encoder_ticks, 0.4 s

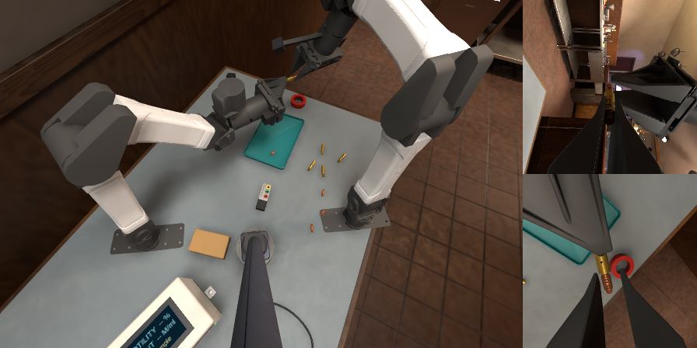R joints 14 10 72 78 83 80, 411 -151 232, 30 19 -93, 85 38 35, 20. L joints 51 13 126 -48 77 -99, 398 -114 224, 44 -90 -1, -14 -8 99, 9. Camera -96 -6 626, 47 -5 -88, -10 -99 0
2202,2167,2862,2936,2996,2957,20,2632,2190,3480,1503,2926,921,9

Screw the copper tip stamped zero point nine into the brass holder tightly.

2203,2194,2820,2968,2996,2953,44,2631,2208,3491,1472,2911,763,0
